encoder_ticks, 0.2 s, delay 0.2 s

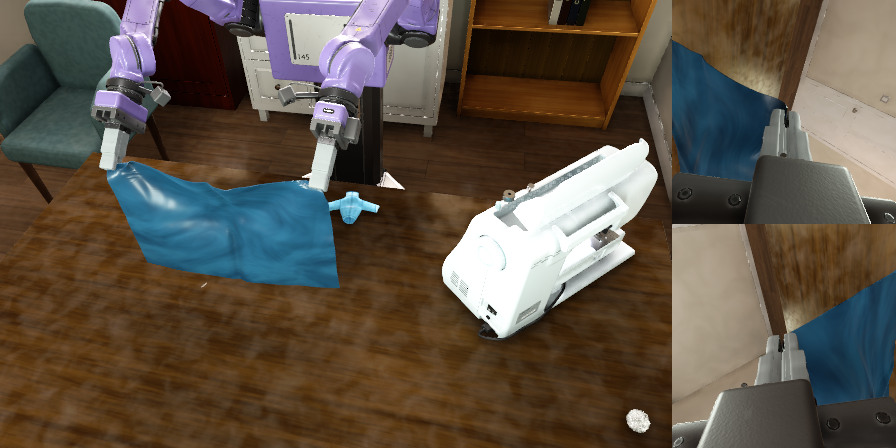R joints 138 18 32 65 -52 -39 135, 770 -230 325, 82 0 -58, -58 0 -82, 4. L joints 142 1 13 62 -13 -31 117, 770 171 341, 82 -7 -57, 58 3 82, 2. Torso joints 584. Camera 1359 384 923, -64 -21 -74, -24 97 -7
3614,2256,2408,2788,1455,1609,3589,4,3667,2063,2200,2752,1901,1691,3377,2,584

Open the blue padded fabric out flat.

3614,2256,2407,2790,1454,1610,3590,6,3667,2063,2200,2751,1901,1691,3377,0,584
